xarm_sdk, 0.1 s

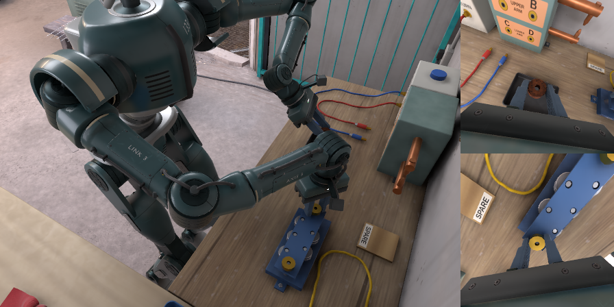R 512 3 64, 0 0 -100, -64 -77 0, 28. L 440 234 110, 69 14 -71, 19 -98 -1, 35. Base. Camera 596 -517 768, -37 59 -72, 86 52 -2
right.set_servo_cartesian([511.8, 2.5, 63.9, -179.8, -0.1, -40.0])
right.set_gripper_position(219)
left.set_servo_cartesian([439.6, 234.0, 109.6, -178.9, -44.9, 10.1])
left.set_gripper_position(273)
base.move(0.0, 0.0, 0.0)

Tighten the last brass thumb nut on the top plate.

right.set_servo_cartesian([511.6, 1.4, 64.0, -179.8, -0.1, -70.5])
right.set_gripper_position(2)
left.set_servo_cartesian([439.4, 233.8, 110.1, -178.9, -44.9, 10.1])
left.set_gripper_position(0)
base.move(-0.1, 0.0, 0.0)
